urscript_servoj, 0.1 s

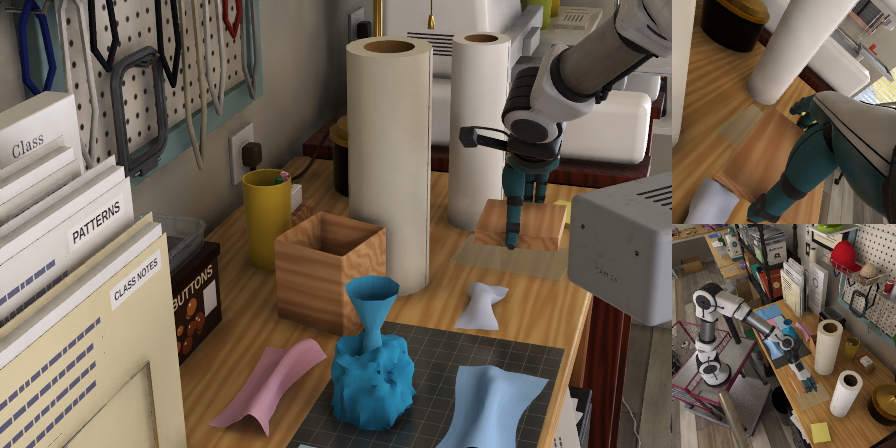R joints -47 19 -39 115 -36 28 77, 828 -44 85, 3 -2 -100, 81 -59 3, 96, tips 22 -15 121, 24 124 115, 4 104 126, -12 102 123. Camera -217 714 654, 83 -38 -41, -43 -90 -2
servoj([-0.8241, 0.3249, -0.6862, 1.9999, -0.6322, 0.4916, 1.3461])
rq_move(0)
set_thumb([0.022, -0.015, 0.121])
set_index([0.024, 0.124, 0.115])
set_middle([0.004, 0.104, 0.126])
set_ring([-0.012, 0.102, 0.123])

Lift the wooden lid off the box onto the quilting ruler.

servoj([-0.7098, 0.4309, -0.6517, 1.9382, -0.5774, 0.4184, 1.2981])
set_thumb([0.018, -0.008, 0.123])
set_middle([0.004, 0.092, 0.127])
set_ring([-0.011, 0.093, 0.124])
